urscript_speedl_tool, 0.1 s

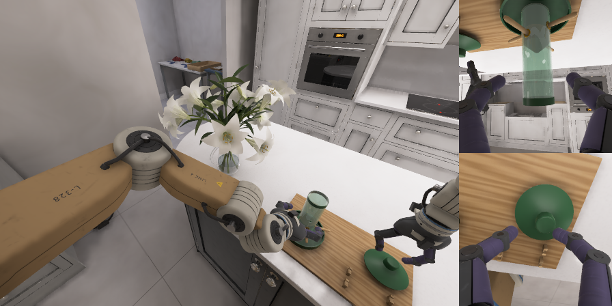R 462 520 209, -2 100 -1, 84 1 -54, 44, tips 0 -30 146, 0 30 146. L 215 459 282, 66 57 49, -60 0 80, 78, tips 0 48 147, 0 -47 147. Base. Camera 622, 0 61 79, 100 0 0

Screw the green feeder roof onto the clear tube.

speedl(in_tool([-0.008, 0.033, -0.001, 0.01, 0.12, -0.32]), a=5) # right
rq_move(167) # right
set_thumb([0.000, 0.000, 0.000]) # right
set_index([0.000, 0.000, 0.000]) # right
speedl(in_tool([0.004, 0.008, 0.030, -0.04, -0.12, 0.02]), a=5) # left
rq_move(98) # left
set_thumb([0.000, 0.000, 0.000]) # left
set_index([0.000, 0.000, 0.000]) # left
set_base([0.000, 0.000, 0.00])
